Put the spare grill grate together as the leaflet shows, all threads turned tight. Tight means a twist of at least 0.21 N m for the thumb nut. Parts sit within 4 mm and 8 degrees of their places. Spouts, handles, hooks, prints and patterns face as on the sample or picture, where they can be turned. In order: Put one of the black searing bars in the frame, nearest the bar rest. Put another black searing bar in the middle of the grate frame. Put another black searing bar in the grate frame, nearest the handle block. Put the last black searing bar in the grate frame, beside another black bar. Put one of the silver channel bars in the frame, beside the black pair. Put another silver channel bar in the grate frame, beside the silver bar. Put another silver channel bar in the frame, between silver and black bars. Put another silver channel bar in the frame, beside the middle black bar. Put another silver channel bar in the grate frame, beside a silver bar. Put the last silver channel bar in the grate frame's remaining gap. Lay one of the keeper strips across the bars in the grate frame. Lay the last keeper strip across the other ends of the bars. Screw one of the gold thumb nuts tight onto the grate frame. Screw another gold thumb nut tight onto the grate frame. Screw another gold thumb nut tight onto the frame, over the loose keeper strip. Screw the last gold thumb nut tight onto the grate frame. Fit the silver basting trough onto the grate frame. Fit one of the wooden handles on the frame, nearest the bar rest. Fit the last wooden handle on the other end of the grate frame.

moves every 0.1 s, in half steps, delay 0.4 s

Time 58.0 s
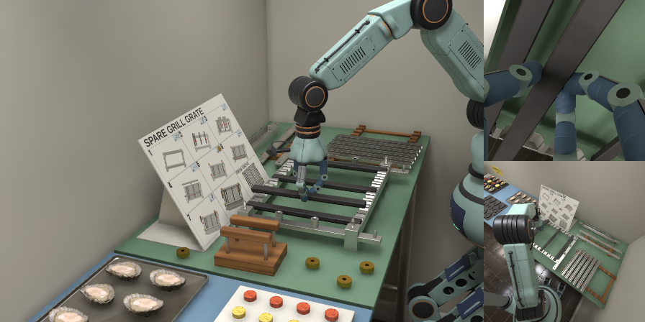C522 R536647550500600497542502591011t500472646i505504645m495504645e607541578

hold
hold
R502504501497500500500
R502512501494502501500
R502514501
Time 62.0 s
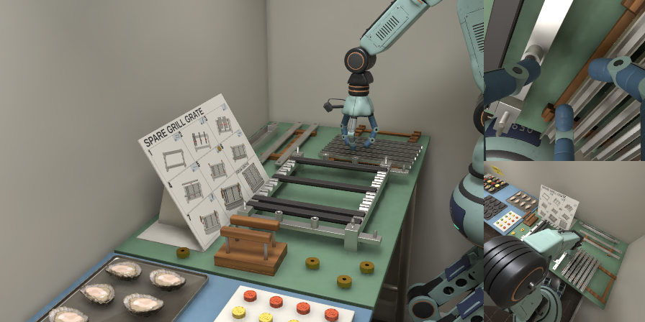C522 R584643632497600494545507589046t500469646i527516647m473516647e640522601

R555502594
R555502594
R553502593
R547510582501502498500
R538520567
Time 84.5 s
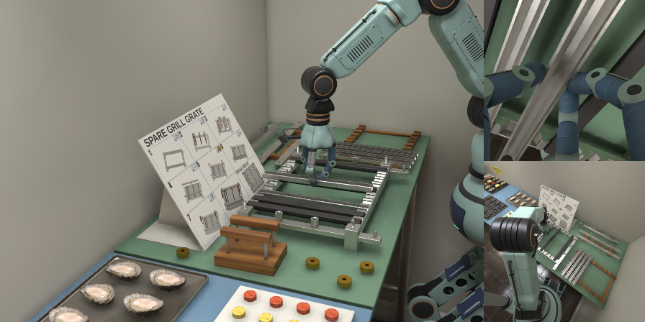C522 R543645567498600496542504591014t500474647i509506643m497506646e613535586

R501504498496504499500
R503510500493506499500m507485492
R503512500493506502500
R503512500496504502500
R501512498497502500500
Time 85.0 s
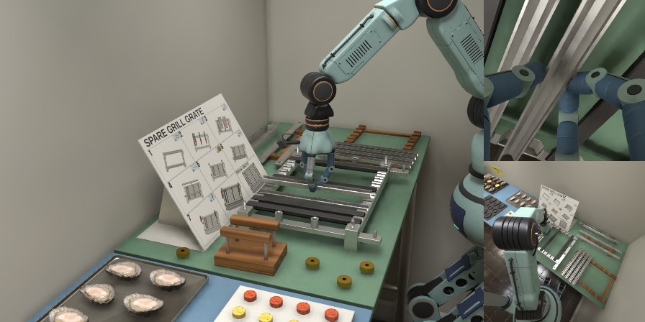C522 R543647567498600495542505591014t500474647i509506643m497506646e613535586

R500514500
R500512500
R500510500
R500506500
hold
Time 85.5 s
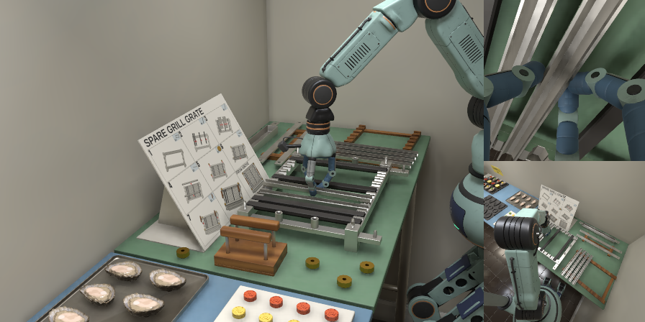C522 R543651566497600491545510589013t500474647i509506643m497506646e612536586

hold
R500500500t500512495i494495496m507492495
Rt500504499i498498499m502496499
R500494500t500499500i501501500m499500500
R500488500t500497500i503501500m497501500
R500482500t500495500i504502500m495502500
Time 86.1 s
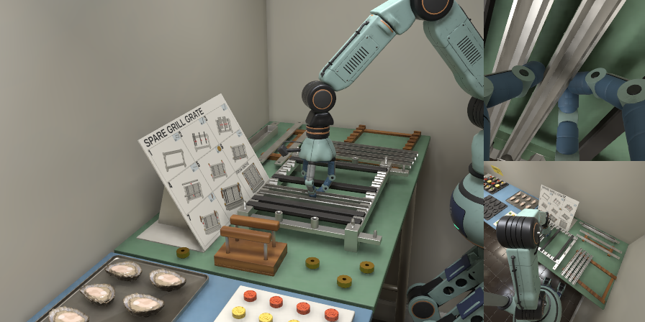C522 R543653566497600491545510589013t500474647i509506643m497506646e611536586

R502478501t500489499i514507502m477510499
R506468508t500493500i514507503m477509500
R514462521t500500499m484506500
R530470548t500505500i506503501
R545484571t500505500m499500501
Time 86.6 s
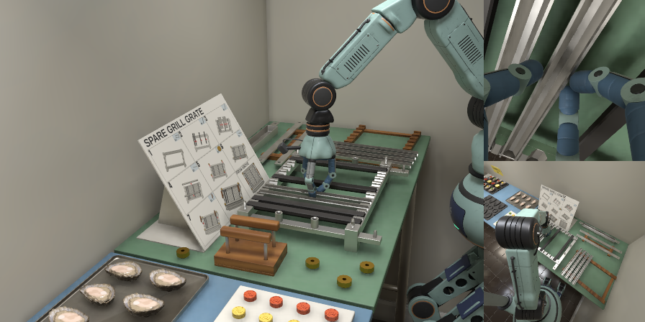C522 R543650567497600491545510589023t500469647i513509643m493509646e613535587

R554494586
R556498590503500500500m500499500
R556500587
R556500587
R556500590503502497500
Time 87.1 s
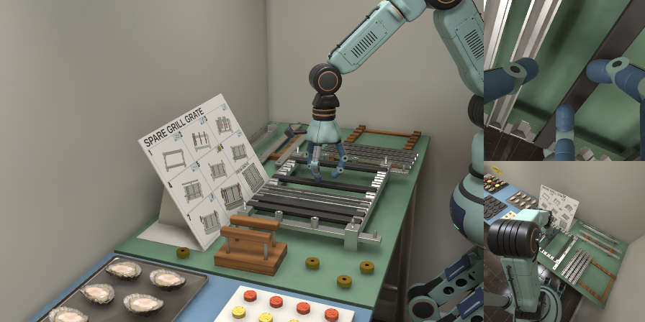C522 R551643579497599490545510589046t500468647i526515646m473516647e623528592

R556500590
R556500587
R557500588503500500500
R556500587
R554500588504500498500
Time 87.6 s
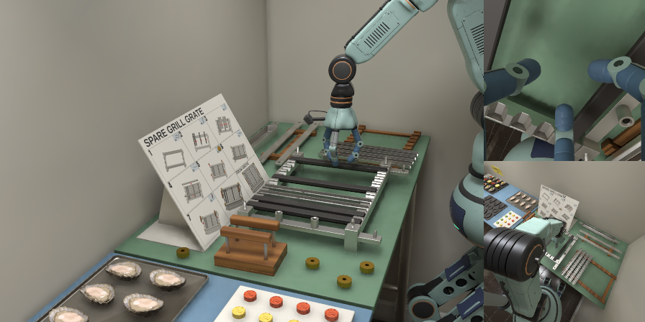C522 R566643603497600492546509588046t500469647i527516646m473515646e633524598

R553500587
R556500587
R557500588
R556500590
R553502587504502498500
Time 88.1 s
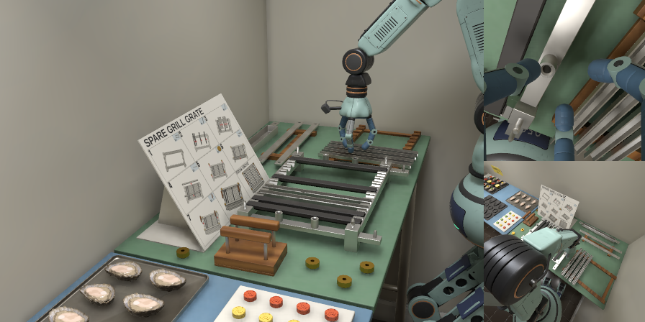C522 R581643627497600493546508589046t500469647i527516646m473515646e639522601

R549504582
R544512572
R536518558
R522524536
R510524516
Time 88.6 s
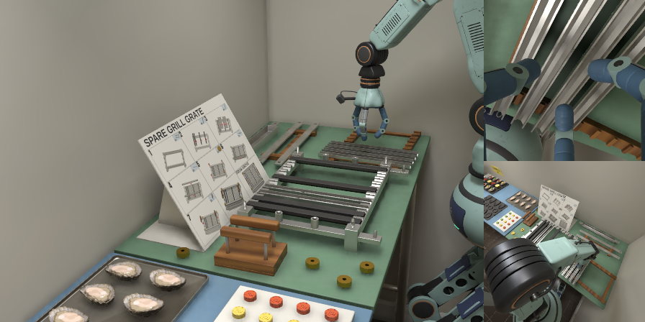C522 R596643651497600494547507588046t500469647i527516646m473515646e640523607

R503516505
hold
hold
hold
R497514500t500502499i498499499m502499499
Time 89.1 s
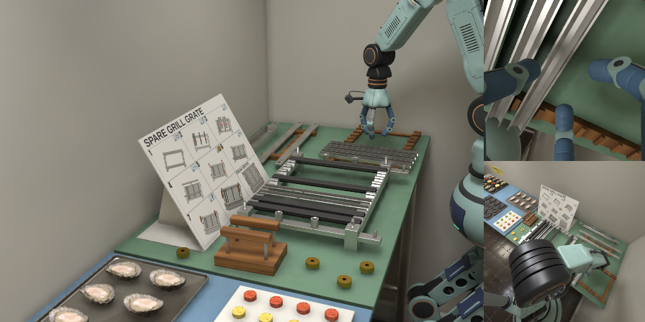C522 R603648662498600495547506588046t500469647i527516646m473515646e637525613

R496528499t500507498i492495497m509495497
R496532499t500503499i498498499m503498499
R496528499502500501500t500507498i492495497m509495497
R497522500t500500501i501500501m500500501
R500512500t500504499i495497499m505497499
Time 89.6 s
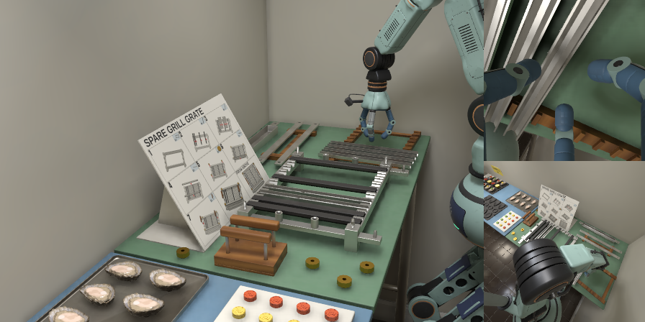C522 R602651662498600495547505588040t500472646i524514645m476514645e635526615

R500506500t500496502i504503503m495503503
R502502501m495503502
R502500504
R503500505t500498501
R505502507i501500500
